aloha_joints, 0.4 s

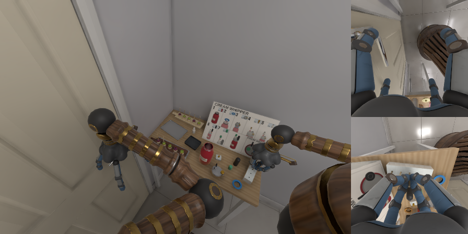R joints 101 89 -115 126 73 -71 -61, 395 -542 82, 0 0 -100, 0 100 0, 0, tips 0 -10 179, 9 0 180, 0 9 179, -9 0 180. L joints 106 -63 -98 136 -76 -115 33, 471 159 221, 0 0 -100, 0 -100 0, 195, tips 0 110 179, 110 0 179, 0 -110 179, -110 0 179. Torso joints 412. Base. Camera 116 -21 812, 72 -13 -68, -19 -98 0
[1.847, -1.100, -1.714, 2.382, -1.325, -2.001, 0.572, 1.00, 0.000, 0.110, 0.179, 0.110, 0.000, 0.179, 0.000, -0.110, 0.179, -0.110, 0.000, 0.179, 1.764, 1.545, -1.999, 2.206, 1.276, -1.244, -1.072, 0.00, 0.000, -0.010, 0.179, 0.009, 0.000, 0.180, 0.000, 0.009, 0.179, -0.009, 0.000, 0.180, 0.412, 0.000, 0.000, 0.000]

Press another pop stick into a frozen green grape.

[1.849, -1.101, -1.715, 2.379, -1.326, -2.001, 0.572, 1.00, 0.000, 0.110, 0.179, 0.110, 0.000, 0.179, 0.000, -0.110, 0.179, -0.110, 0.000, 0.179, 1.673, 1.596, -1.878, 2.244, 1.389, -1.316, -0.990, 0.00, 0.000, 0.014, 0.162, -0.027, 0.000, 0.151, 0.000, -0.026, 0.152, 0.027, 0.000, 0.151, 0.411, 0.000, 0.000, 0.000]
